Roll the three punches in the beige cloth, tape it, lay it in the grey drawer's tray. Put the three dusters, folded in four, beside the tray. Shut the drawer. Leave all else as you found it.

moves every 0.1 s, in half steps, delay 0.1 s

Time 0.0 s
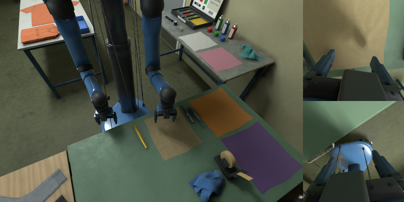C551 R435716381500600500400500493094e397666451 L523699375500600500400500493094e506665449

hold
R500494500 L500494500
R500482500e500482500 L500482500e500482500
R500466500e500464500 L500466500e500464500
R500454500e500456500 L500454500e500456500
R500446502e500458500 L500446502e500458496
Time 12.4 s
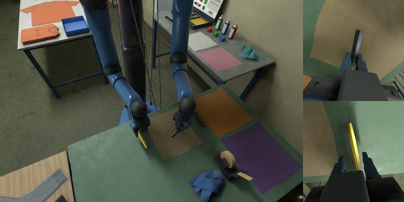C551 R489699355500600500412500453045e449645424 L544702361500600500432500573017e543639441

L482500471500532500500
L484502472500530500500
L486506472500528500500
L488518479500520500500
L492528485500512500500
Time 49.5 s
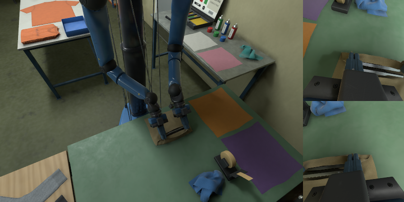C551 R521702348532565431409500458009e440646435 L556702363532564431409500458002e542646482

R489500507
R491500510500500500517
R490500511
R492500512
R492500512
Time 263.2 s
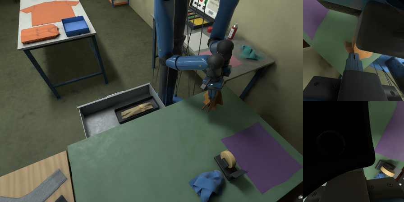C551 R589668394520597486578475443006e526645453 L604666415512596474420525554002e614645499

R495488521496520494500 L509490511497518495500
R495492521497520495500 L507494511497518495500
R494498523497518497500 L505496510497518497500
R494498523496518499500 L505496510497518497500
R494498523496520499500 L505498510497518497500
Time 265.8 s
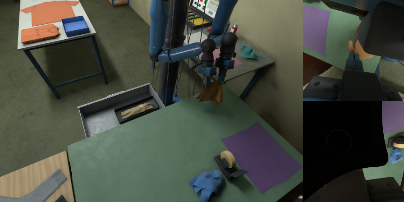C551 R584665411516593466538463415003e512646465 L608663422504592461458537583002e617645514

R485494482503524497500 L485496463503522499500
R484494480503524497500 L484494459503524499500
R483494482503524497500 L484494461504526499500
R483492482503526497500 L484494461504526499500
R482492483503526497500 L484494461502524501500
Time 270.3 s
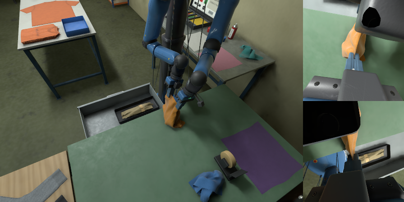C551 R532685410480596479411473463003e500640488 L543683387472596497586527543002e594630460

R535532516494500513500 L535532516496498513500
R535532516496500513500 L533532515494498513500
R535532516496502511500 L535532516494498513500
R535532516494502511500 L535532516494498513500
R532532517494502511500 L535534516494498513500
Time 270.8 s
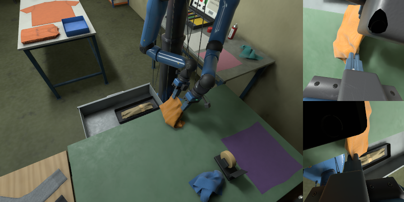C551 R542694414468591474415461466003e496642478 L552692391460591492582539542002e603637471

R533530515494502511500 L533532515494500511500
R533532515496502513500 L532532517494500511500
R535532516496502513500 L533532515494498513500
R535530516496502511500 L535532516494498513500
R535528516494502511500 L535530516494498513500
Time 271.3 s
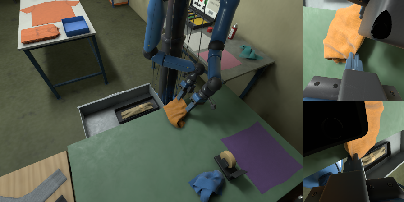C551 R551703419457585470420449470003e503644468 L562701395450586486576551541002e609642480

R529522514495500509500 L529522514496498511500
R520514509497500508500 L520514511497500508500
R511506506 L509506505
hold
R500500500
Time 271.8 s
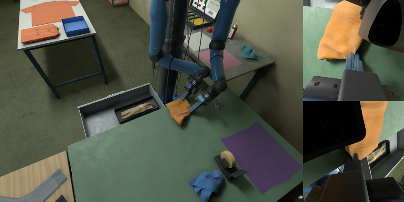C551 R558708422450580467424441472003e511646463 L568706398443581483571558539002e613643486

hold
hold
L502500501
R503500497 L505500497
R504500493 L507500492
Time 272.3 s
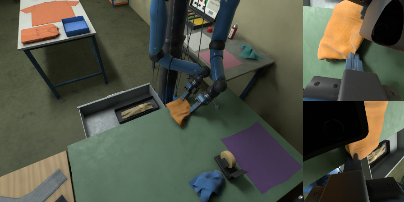C551 R557708422450581468424442472003e511646463 L568706398444581483571558539002e613643486

R508498488 L511500485499498502500
R511498487 L515500482
R510498489 L514500484
R507500492500500500513 L510500489500500500514
R504500495 L506500496
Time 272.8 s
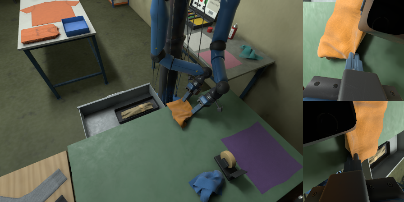C551 R560708419450581468424442472003e514646463 L571706395443580482571559540002e613642483

hold
L500498500
hold
hold
hold
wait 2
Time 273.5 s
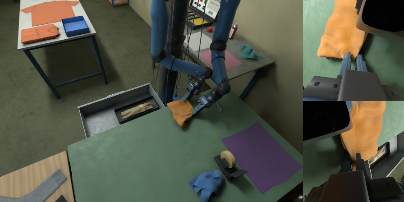C551 R560708418450580467424442472016e515646463 L572706394443580482571559540016e613642482

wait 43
L502498501
R507498504504496495500 L511496499504498495500
R514494509506492489500 L523492499506496489500
R517488512508488484500 L534486499508492484500
R519480513511486480500 L540482499511490480500
R510472508513482479500 L535472497513488479500
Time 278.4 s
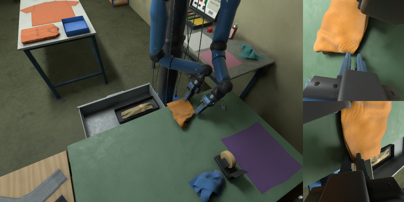C551 R563706420460586468421450464016e512646463 L578704394452586484574550545016e614642482

R498462499513480481500 L525462496513486481500
R492458497510480482500 L518458496513484481500
R493460496510480484500 L518462496510482482500
R493470489505476491500 L518470498505478491500
R492478480498474499504 L516478503498474499504
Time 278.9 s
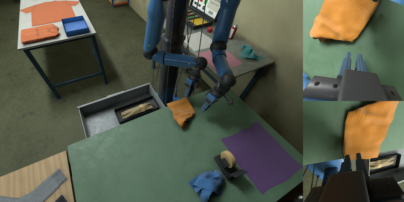C551 R563695420481594472423468445016e502644469 L584694392469594487572532561016e612641479

R491482478494472504500 L515482505494472504500
R491484478494472504508 L515484505494470504508
R491484476494472504500 L514484503496470505500
R491484476494472504506 L514484503497472503504
R491482478494472504500 L516482503495472503500
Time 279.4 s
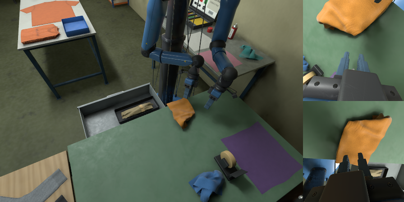C551 R560691414487592464441464428028e498643472 L589689393471592476552537577028e614643486

R491482478495472503504 L516482503494470504504
R493482478493472502500 L515484505494470504500
R493482478492472504504 L515484505495470503504
R493482477494472504500 L515484505495470503500
R493486477495472503504 L514484503495472503504
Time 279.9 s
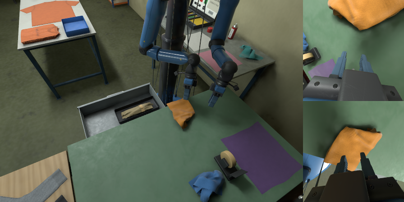C551 R558686407495590457464458417036e495642476 L593685395477590464527542587036e615645494

R500490475491472501500 L511490504493472502500
R508496471489474501500 L509496505490472499500
R510498472490474499500 L506498506490472499500
R510498472490474499500 L506498506490472499500
R510498472490474499500 L506498506490472499500
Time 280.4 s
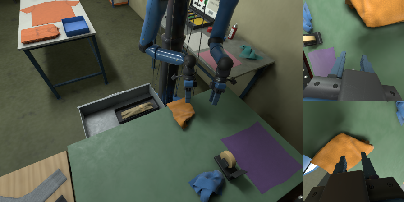C551 R559684400506586450486451414040e495641481 L596683396488587452503549587040e615646501

R512498472490474499500 L506498506490472499500
R510498472490474499500 L508498507490472499500
R510498472490474499500 L508498507489472501500
R512496472490474499500 L506500506490470499500
R512496472490474499500 L506498506490470499500
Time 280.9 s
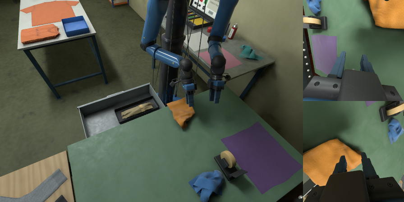C551 R562684392520581445507443418040e498640485 L598682398503581442481557580040e616646508

R510498472489474501500 L508498507492472499500
R509498473489474501500 L508498507492474499500
R509498480492478499500 L506498506492478499500
R507498485496484499500 L504500506494484500500
R503498491498492499500 L501500503498492499500
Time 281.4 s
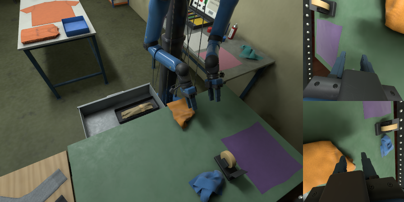C551 R564683385533577445525437427040e503641486 L600682399518576438463564568040e617646510

hold
L500498500500500500500
R499500502
B499500500
B493499500
B480498500
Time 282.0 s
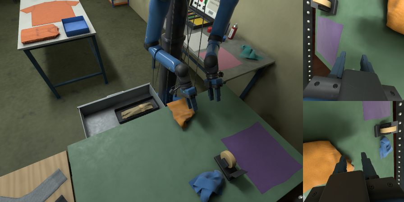C551 R565683385534576445526436428040e504641486 L600682400519576438462564567040e617646510

B466497500
B454496500
B446495500
B441495500
B440495500
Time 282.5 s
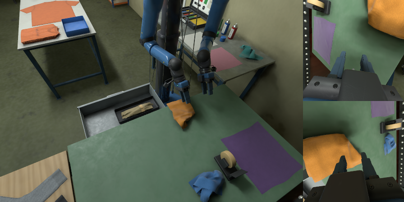C551 R555683401534576445526436427040e494641502 L590682416519576438462564567040e607646527

B443495500
B450496500
B460497500
B472498500
B485498500
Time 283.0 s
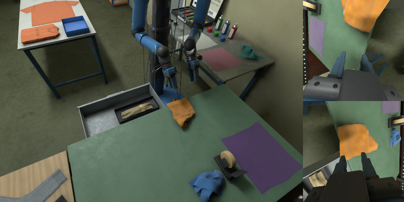C551 R540683428534576445526436428040e479641528 L575681443520576438462564567040e593646553

B495497500
B499491500
B497482500
B494473500
B491465500
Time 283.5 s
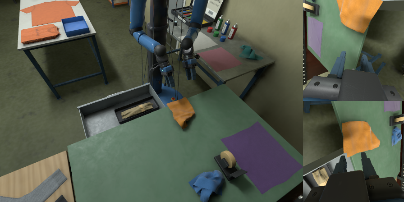C551 R536683429534577445526436427040e474641530 L571682444519576438462564567040e587646555

B489460500
B488457500
B489457500
B490458500
B491462500
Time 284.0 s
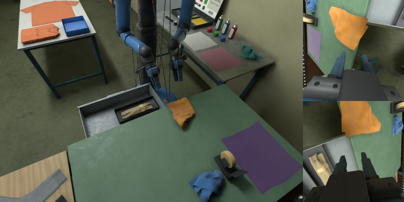C551 R512683426534576445526436428040e452641526 L547681441520576438462564567040e565646551

B493467500
B494475500
B496483500
B498493500
hold
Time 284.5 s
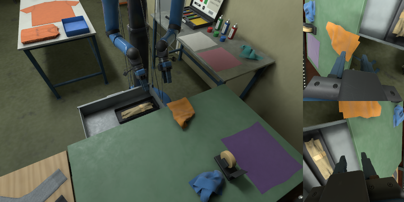C551 R495683422535576445526436427040e435641523 L530682437520576438462564567040e549646547

hold
hold
hold
hold
L496508494497500497500 B500500500
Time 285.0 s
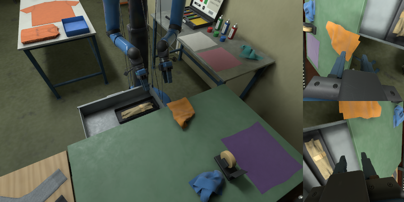C551 R497683422534576445526436428040e435641523 L532682437519576438462564567040e549646547

L498518489494500494500
L501528484488498492500
L501536479485498489497
L497538478483500488500
L495538477483500488500
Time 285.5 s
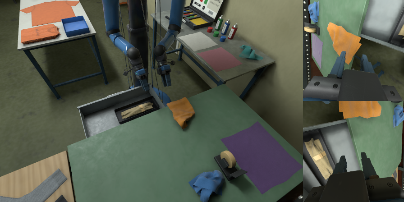C551 R496683422534576445526436428040e435641523 L531688433525570433466571561040e548646546

L495538477485500489500
L495538477486498487500
L497538478484498486500
L499538478485500489497
L497538478485500489500
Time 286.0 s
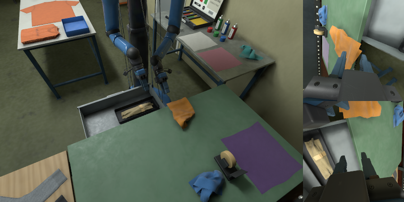C551 R496683422534576445526436428040e435641523 L530698427533555423475584549037e546646541

L497538478485498489500
L499536477487500489500
L505532472488500492500
L511524468491500495500
L516518465494500498500
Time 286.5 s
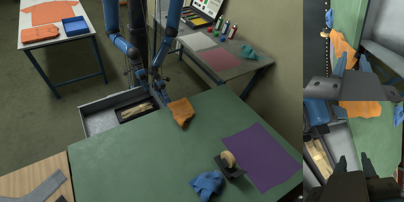C551 R496683422534576445526436428040e435641523 L530709420538540417483592537034e540644530

L514510471
L511504479
L506500487500500500500
hold
hold
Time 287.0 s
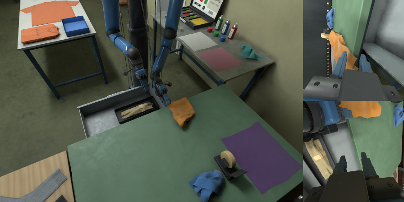C551 R496683422534576445526436428040e435641523 L533711413539538416484593534034e537642522

L501494498
L501488496500500500496
L501486496
L501488496500498500492
L501488498
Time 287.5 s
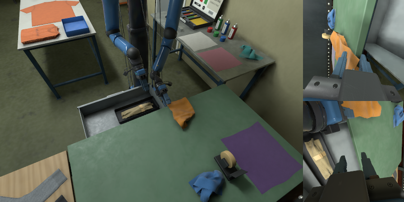C551 R496683422534576445526436428040e435641523 L533709412538538416484593534032e538643522

L501488498500500500496
L503490497
L504492495500500500496
L502492494
L502494494500500500496
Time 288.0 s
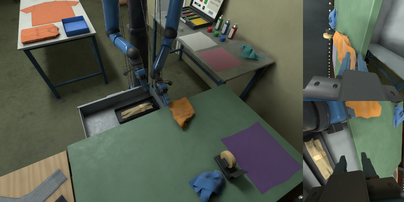C551 R496683422534576445526436428040e435641523 L534707411539538416484593534018e538643523

L502498494
L502500494500500500486
L501504498
L499508502
L499506502
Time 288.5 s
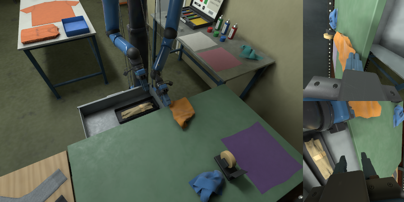C551 R496683422534576445526436428040e435641523 L534706410539538416484593534002e538643522

hold
L500500500
hold
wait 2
L504494501498498506500
L506486502497494514500
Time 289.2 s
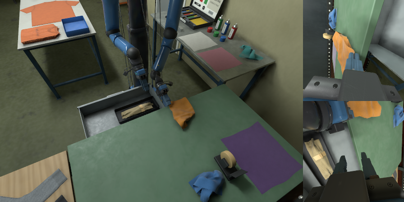C551 R496683422534576445526436428040e435641523 L534707410539538416484593534002e538642522

L510478501497490522500
L514474503495486528500
L516472503494486530500
L516470503494486532500
L514470503495484532500
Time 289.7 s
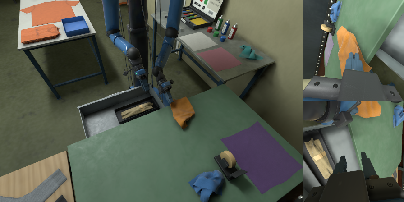C551 R496683422534576445526436428040e435641523 L537701411538544419459587527002e541644527

L514472503496484530500
L516472503494484530500
L520476505494484530500
L525480508494482530500
L527480509493480527500
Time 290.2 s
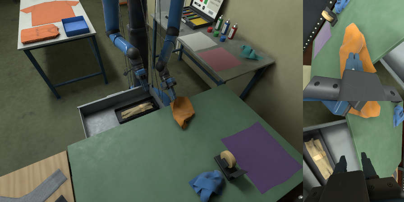C551 R496683422534576445526436428040e435641523 L542693412536551422432572515002e543645531

L528482510493480527500
L528482510493482527500
R504504499498500499500 L528482512495480528500
R510508501496500499500 L526484511495480528500
R518512502494500500500 L527484509493480527500
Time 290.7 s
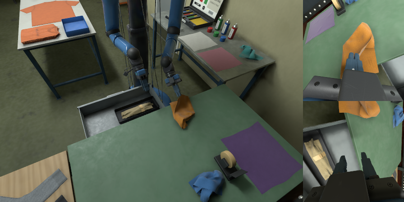C551 R497684422534576444526435428040e435641523 L550689415536556426414551497002e545645535

R523516501492500499500 L527482509493480527500
R525518502490500499500 L528482512495480528500
R525518502490500499500 L528482512495480528500
R523518501490500499500 L527484509493482527500
R523516501490502499500 L527484509493480527500
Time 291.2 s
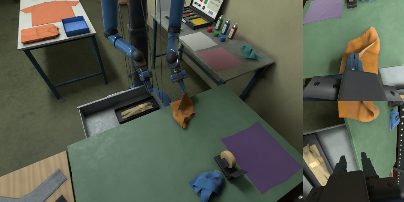C551 R503688422535570438525429434040e432641520 L557684417534562429406526478002e547646538

R525518502490502499500 L528488512493478527500
R525518502490500499500 L528494512494478525500
R523518501492500499500 L528500512492478525500
R523516501492500499500 L527502513490478524500
R525516502490500499500 L529502514490478524500
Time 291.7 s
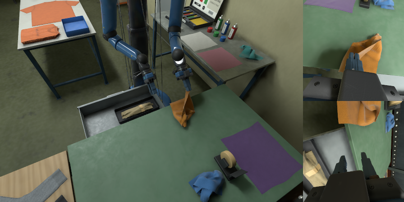C551 R510693422535564432524424440040e431642516 L565682420532565431409501458002e547646540

R524518504490500499500 L529502514492476525500
R523518501491500497500 L527504513492476525500
R523516501492500497500 L527504513492478523500
R523516501492500499500 L527502513492478525500
R523518501490500499500 L527502513492476525500
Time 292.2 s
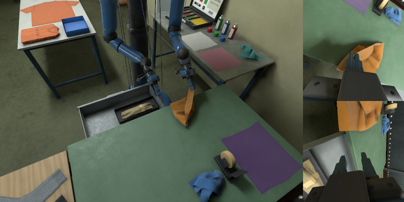C551 R516698423536557426523418447040e432643511 L572683424532567433423477441002e548646543

R525518502490500499500 L529504514492476525500
R525516502492500499500 L529504514492476525500
R525516502492500497500 L528504512490478522500
R525516502493500496500 L526504511490478522500
R525516502493500496500 L523508512490476524500
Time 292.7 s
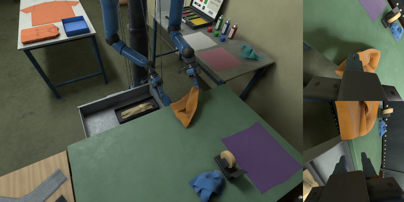C551 R523703423536550421521413455040e436644506 L580684427531569434445456429002e547646544

R527516503494500498500 L521512511490476524500
R525516502494500498500 L520514509490476522500
R525514502493500496500 L520514509490476522500
R525516502493500496500 L520514509490476522500
R527516503492500497500 L520514511489476521500
